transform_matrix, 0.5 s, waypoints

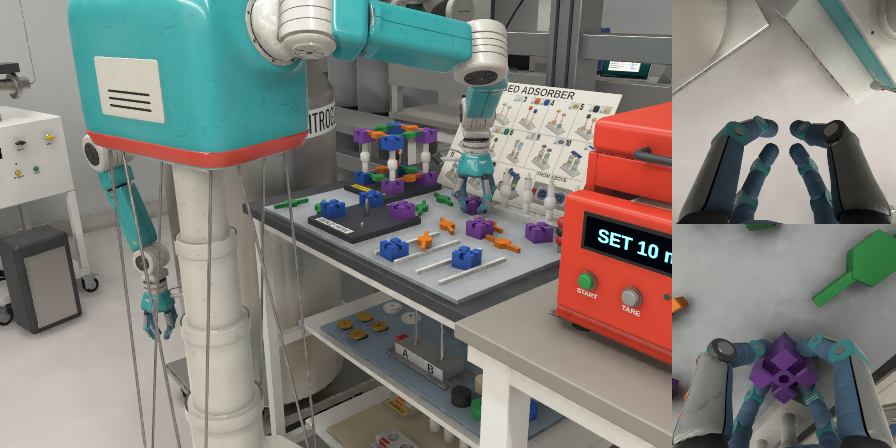R 518 -321 887, 0 0 -100, 90 -44 0, 35, tips 0 -25 122, 25 0 122, 0 24 122, -24 0 122. L 82 341 532, 0 0 -100, 0 -100 0, 20, tips 0 17 123, 17 0 123, 0 -17 123, -17 0 123. Base. Camera -755 -1005 1361, 71 62 -34, 64 -76 -4
right matrix: 0.440 0.898 0.002 0.518 0.898 -0.440 0.003 -0.321 0.004 0.000 -1.000 0.887; gripper: 0.035; thumb: 0.000 -0.025 0.122; index: 0.025 0.000 0.122; middle: 0.000 0.024 0.122; ring: -0.024 0.000 0.122
left matrix: 1.000 0.000 -0.002 0.082 0.000 -1.000 0.000 0.341 -0.002 0.000 -1.000 0.532; gripper: 0.020; thumb: 0.000 0.017 0.123; index: 0.017 0.000 0.123; middle: 0.000 -0.017 0.123; ring: -0.017 0.000 0.123
base: 0.000 0.000 0.000

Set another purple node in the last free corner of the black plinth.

right matrix: 0.425 0.905 0.001 0.506 0.905 -0.425 0.003 -0.316 0.003 0.000 -1.000 0.930; gripper: 0.019; thumb: 0.000 -0.008 0.115; index: -0.001 0.000 0.110; middle: 0.000 0.001 0.111; ring: 0.002 0.000 0.110
left middle: 0.000 -0.016 0.123
